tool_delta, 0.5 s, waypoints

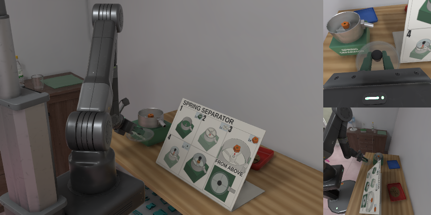R -97 650 1369, 64 57 51, 63 0 -78, 26. Base. Camera 777, 0 37 93, 100 0 0

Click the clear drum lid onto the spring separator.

R607454497502501499474 B500500500
